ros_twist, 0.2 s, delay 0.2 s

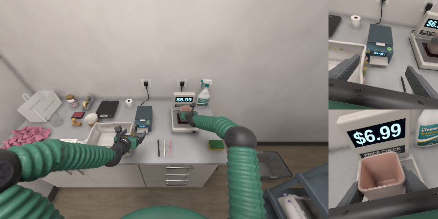R 801 -159 224, 82 5 -57, 5 -100 0, 72. L 552 171 311, 82 -11 -56, -14 -99 0, 104. Base. Head 0 45. Camera 117 0 931, 71 0 -71, 0 -100 0

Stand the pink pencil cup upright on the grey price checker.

right_twist: {linear: {x: 0.001, y: 0.002, z: -0.014}, angular: {x: 0.01, y: -0.01, z: 0.00}}
right_gripper: {position: 0.102}
left_twist: {linear: {x: -0.002, y: 0.001, z: 0.001}, angular: {x: 0.00, y: 0.00, z: 0.00}}
left_gripper: {position: 0.104}
cmd_vel: {linear: {x: 0.000, y: 0.000}, angular: {z: 0.00}}
head: {pan: 0.00, tilt: 0.00}
